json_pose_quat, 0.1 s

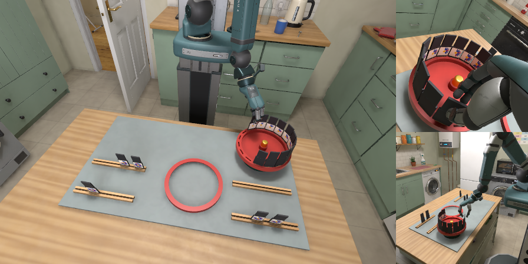R 375 296 965, -9 22 -97, 93 37 0, 17, tips 15 31 124, 21 63 125, 5 63 125. Base. Camera 1002 129 1479, -69 -7 -72, -15 99 5
{"arm": {"position": [0.375, 0.296, 0.965], "rotation": [0.101, -0.556, -0.822, -0.069], "gripper": 0.017, "thumb": [0.015, 0.031, 0.124], "index": [0.021, 0.063, 0.125], "middle": [0.005, 0.063, 0.125]}, "base": [0.000, 0.000, 0.000]}

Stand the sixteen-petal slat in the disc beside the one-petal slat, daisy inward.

{"arm": {"position": [0.378, 0.289, 0.986], "rotation": [0.097, -0.560, -0.820, -0.066], "thumb": [0.015, 0.030, 0.124], "index": [0.021, 0.062, 0.125]}}
